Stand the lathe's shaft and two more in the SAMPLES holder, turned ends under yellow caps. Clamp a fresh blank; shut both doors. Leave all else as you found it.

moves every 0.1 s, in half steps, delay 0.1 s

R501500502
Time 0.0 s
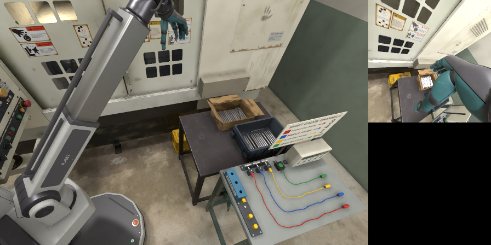C550 R483581428500600500547500588093t515490622i521603619m504605623r487605619l472601598e460548390

hold
Ri501500500r500493502l500498501
Ri502500500m501500500r500464501l501481507
Rm502500500r501442485l504457503
Rm502500500r503438464l509439482
Ri501500500r504460461l509451468
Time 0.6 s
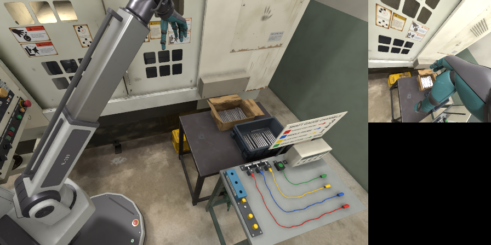C550 R483581428500600500547500588093t515490622i523603619m505605623r487572621l473583605e460548390

Rr503483471l507473470
Rr501497489l503492483
Rr500499494
R497504503501496498500t500504500i500497501m500496500r500499497l501499497
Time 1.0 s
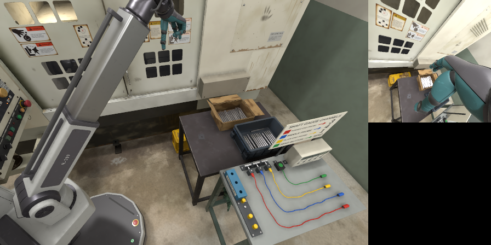C550 R483581428500600500547500588093t515490622i524603619m506605623r491532581l481533574e460548390

R488510509505492495500t500507500i500494502m500493500
R472520520508482490500t500510500i500491503m500490500
R454530530512470484500t500511500i500492502m500489500
R444538537517464479500t500511500i500491502m500489500
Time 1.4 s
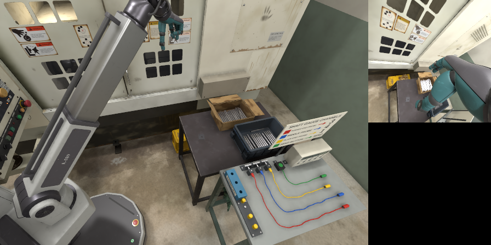C550 R480583431505600504540495592087t515497622i524598621m506599623r491532579l481532571e457552389

R436542539521460476500t500512500i500491501m500489500
R432544542523458476500t500510500i500490501m500489500
R432546542523458476500t500507500i500489500m500488500
R433546544523456476500t500506500i500489500m500488500
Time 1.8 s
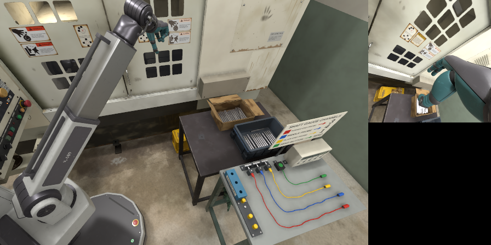C550 R467592439518596521510477597061t515510622i524586623m506585623r491531579l481532571e446566388

R434546542521456476500t500505500i500490500m500495500
R433546544521458476500t500505500i500495500m500496500
R433546544521458476500t500506500i500497500
R433546544521456476500t500502499i500497500m500495499r500500499
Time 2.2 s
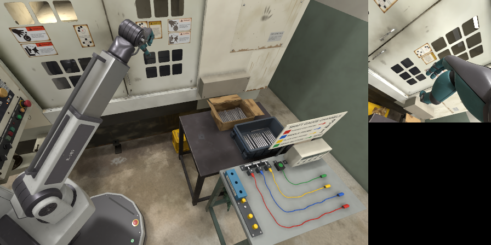C550 R452601450526587543473464589043t515517622i524574623m506575623r491531579l481532571e438582389

R433546544523456476500t501516496i499488499m500488497r500499496l501500497
R433546546523458476500t500498500i500499500m501500500r500500499l501500500
R433546546520458474500t500499501i500503500m500503501
R433546546520456474500t499495502
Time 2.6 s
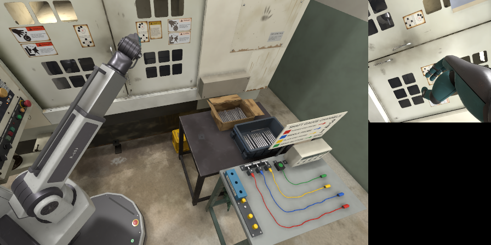C550 R437611460524573564440459569025t516527620i523567623m506567621r491531577l482532569e432597393

R436546548523458476500
R434548548523458476500m500501500
R434546548522458474500
R434546548522456474500
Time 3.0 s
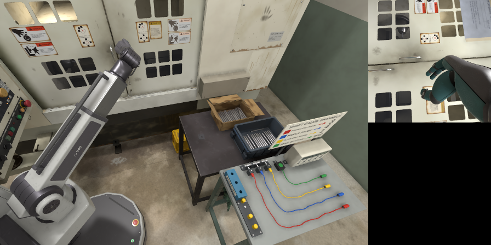C550 R421620470515557581416465540036t515522622i524573623m506573623r491532578l482532570e428610401

R436548548523456476500
R436548550523458476500
R436548550525458475500
R438550549525458475500
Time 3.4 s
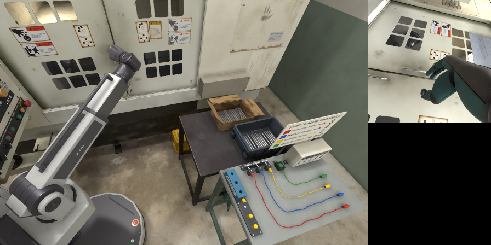C550 R406629481497541591402479507037t515522622i524573623m506573623r491532578l482532570e425621414

R438550549523458476500
R448542555518466481500
R461534564510480489500
R474524560503490495500
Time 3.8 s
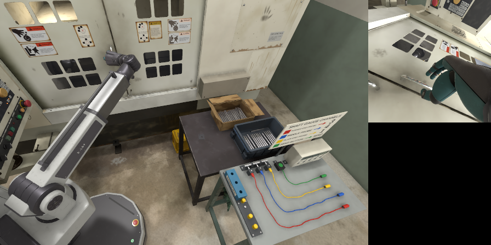C550 R392639492476527593403498476037t515522622i524573623m506573623r491532578l482532570e421630431

R487514545
R494508526500500500500
R499502511
hold
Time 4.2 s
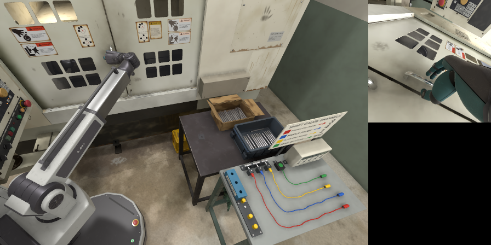C550 R387643502473526593404500472037t515522622i524573623m506573623r491532578l482532570e419633442

hold
R504500499
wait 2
R506500498
hold
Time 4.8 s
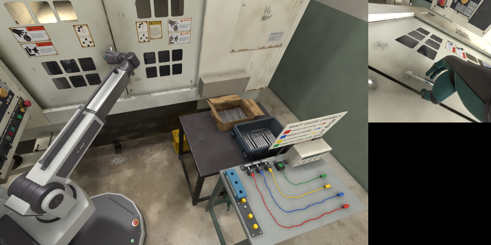C550 R387643502473526593404500472037t515522622i524573623m506573623r491532578l482532570e419633442

hold
Rt500501500
Rt500505500i500497500m500496500
Rt500506500i500496500m500495500
Rt500506500i500495500m500495500
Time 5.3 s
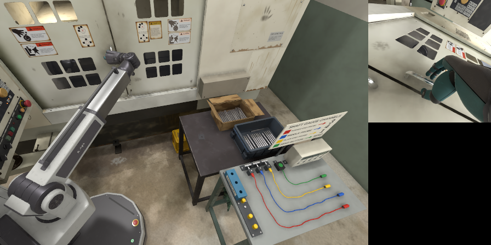C550 R387643502473526593404500472033t515524622i524572623m506571623r491532578l482532570e419633442

Rt500505500i500495500m500495500
Rt500505500i500495500m500495500
Rt500505500i500495500m500495500
Rt500505500i500495500m500495500
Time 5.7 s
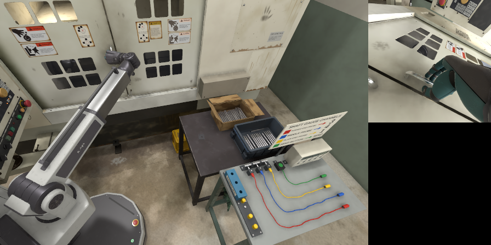C550 R387643502473526593404500472020t515531622i524566623m506565623r491532578l482532570e419633442

Rt500505500i500495500m500495500
Rt500504500i500495499m500495500
Rt500504500i500495499m500495500
Rt500505500i500501500m500499500
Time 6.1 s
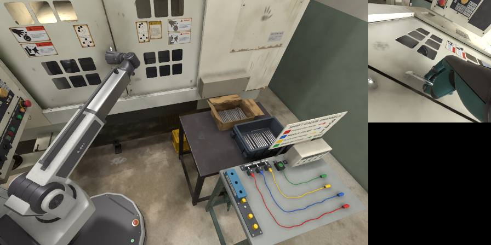C550 R387643502473526593404500472009t515536622i524561623m506560623r491532578l482532570e419633442

R504498501t500501499m500499499
Rt501513494i499495499m500492496r500499498l501500499
Rt503523488i498487496m499485493r500499496l501499497
Rt504529484i497483495m499481491l502499496
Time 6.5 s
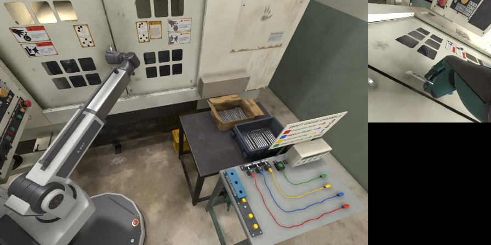C550 R387643502473526593404500472006t516539621i524561623m507559623r491531577l482532570e419633442

Rr500499496l502499496
R495498495m501484492r500499496l502500496
R479498489i498484495r500499496l501500496
R447498481i498486495r500499496l501499496
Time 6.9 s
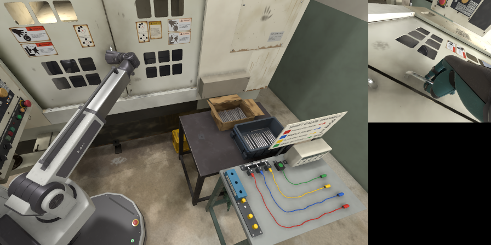C550 R387643503474526593404501473004t515538622i523558622m506556622r492530573l483531564e419633442

R411498469t504532483i499490497m497489494r500499496l501500496
R380496459t506537481m497493495r500499496
R360496456r500499496l500500498
R356496455r500499496l500500498
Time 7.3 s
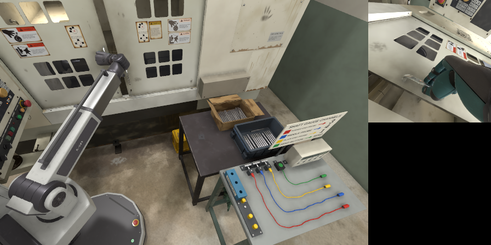C550 R370643498474526593404500473005t514529624i522549619m506548619r492529569l484530559e406633437

R358496456m500493496r500500496
R365496457i499495497l500501499
R367498458t505537482m500491495r500500497
R367498458i498494497r500500497
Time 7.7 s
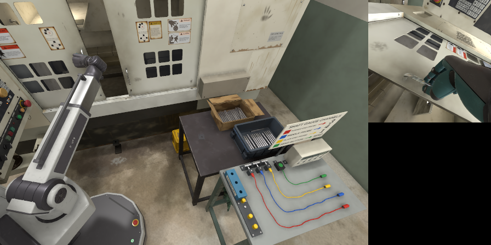C550 R342643489474526593404501473004t514532623i523551620m506550619r492528566l483531557e382633428

R367498456l501500500
R365498457m498492495
R365498457
R365498457
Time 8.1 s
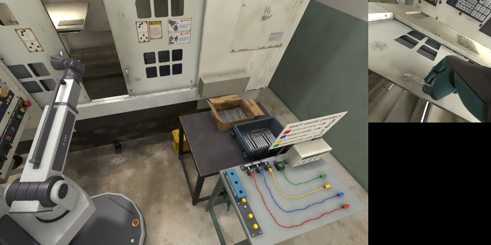C550 R316643482474526593404501473004t514531623i521551619m508549619r492528564l483531556e360634421

R365498457
R371498457
R380498459
R405498467
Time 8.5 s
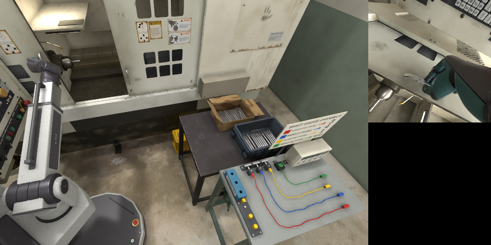C550 R289643474474526593404501473004t514532623i521551619m508550619r492528564l483531556e338634414

R436498475t505536482m497490494
R467498484
R487498491t505533484i499490497m497487492
hold
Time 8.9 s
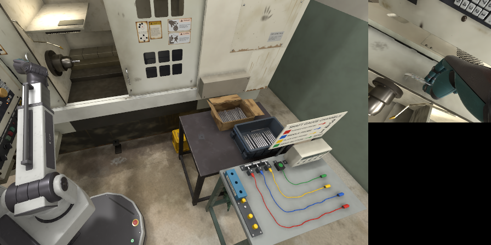C550 R277643470474526593404501473004t514534623i522553620m508552620r492528564l483531556e326634410

hold
Rt504531485i499491497m499488493
Rt502516494i500496499m500494497r500500499
Rt500501500i500501500m500501500r500500499
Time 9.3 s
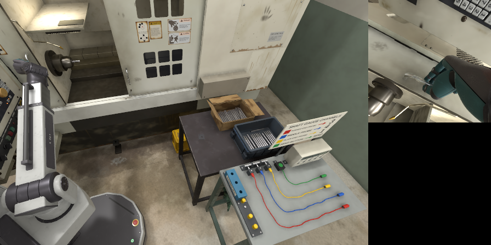C550 R277643470473526593404500472004t514533623i522552620m506551620r492528564l483531556e326634410

Rt500500499r499500500
Rt500501499i500502500m500501500r499500500
Rt500501499m500501500r500500499
Rt500501499i500502501m500502500r500500499
Rt501498499i500506502m500506501r500500501l500500502
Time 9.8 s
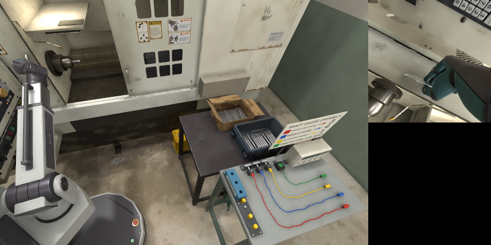C550 R277643470473526593404500472009t514529623i522554621m506553620r492528565l483531556e326634410

Rt501497499i500510502m500512502r500500503l500499505
Rt501496498i501511501m501512502r499502509l499501507
Rt501498499i501508501r500501506l499501510
Rt500500499m501504501r500501504
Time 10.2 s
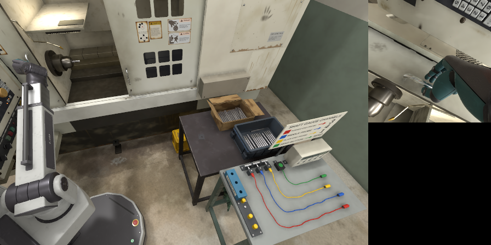C550 R277643470473526593404500472022t515526622i523563623m506563622r492528569l483530560e326634410

Rr500501503l500501504
R506498498t500502500r499501503l500501502
R509498494m500501500r499501503l501501502
R514494476r500501503l500501502
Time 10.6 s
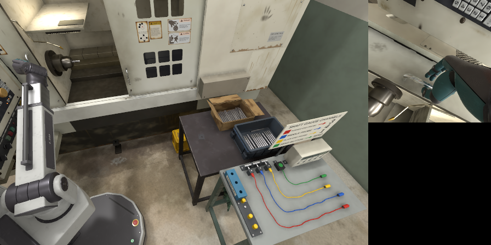C550 R277643469473526593404500472026t515526621i523567623m507567623r492530575l482532567e326634410

R519488456r500501502
R527496445498500499500l500500502
R538516447493498498500
R547540457491496496500
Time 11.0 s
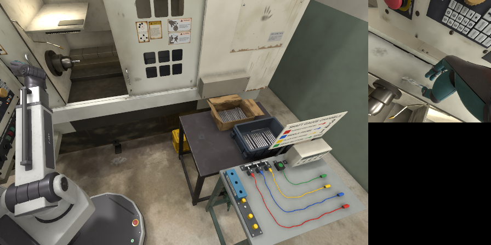C550 R280642461473527593404501472026t515527622i523567623m507568623r491531578l481532569e329633401

R550560469486496495500
R543556481486496495500
R530538488491498496500
R517520495495498497500
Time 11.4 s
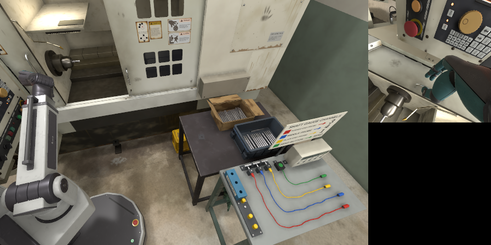C550 R290653453471535589405501469026t515527622i523567623m507568623r491531578l482532570e337639396

hold
hold
hold
hold
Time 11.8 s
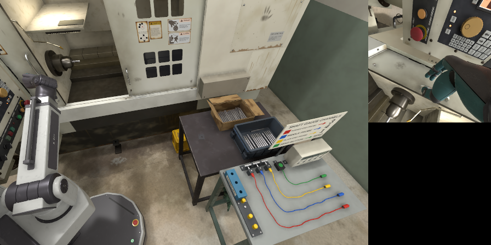C550 R292655453471537588405502468026t515527622i523567623m507568623r491531578l482532570e339641396

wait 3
B501499500
B508495500
B520488500
B531480501
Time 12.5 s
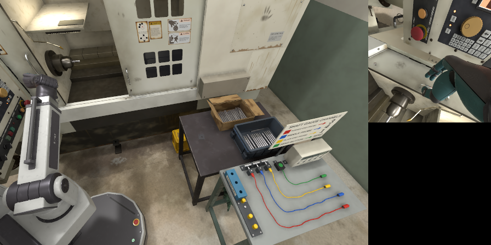C550 R293655454471537588405502468026t515527622i523567623m507568623r491531578l482532570e340641396

R507500504 B541474501
B546471501
B547470501
B546471501
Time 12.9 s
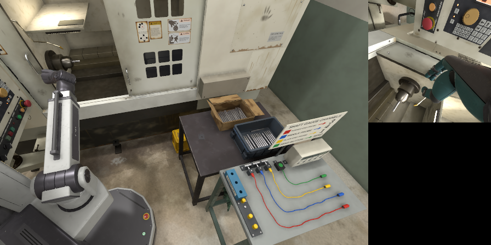C550 R312655465471537588405502468026t515527622i523567623m507568623r491531578l482532570e357641406

B540475500
B529482500
B517489500
hold
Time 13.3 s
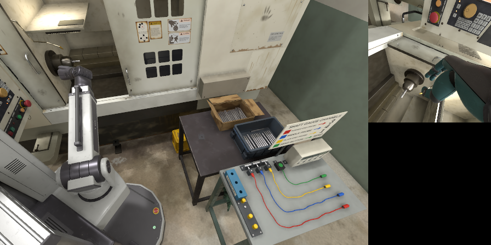C550 R328656474471537588405501468026t515527622i523567623m507568623r491531578l482532570e374641416

hold
hold
hold
hold
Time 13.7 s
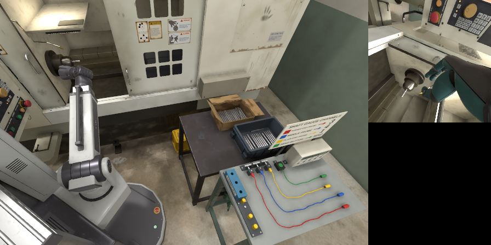C550 R328655474471537588405502468026t515527622i523567623m507568623r491531578l482532570e376641417

R500502492497494503500
R493506479493488506500
R482510461488478509500
R473516445483468513500
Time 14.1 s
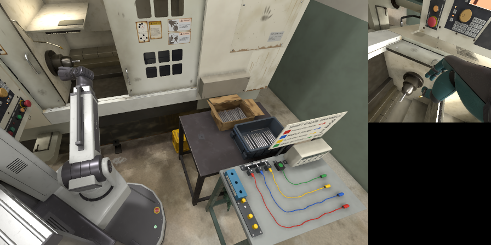C550 R326656470464539585407498462026t515527622i523567623m507568623r491531578l482532570e376641417

R468522434481460515500
R465524429480456518500i500501499
R464526425478456520500
R465528422478456520500
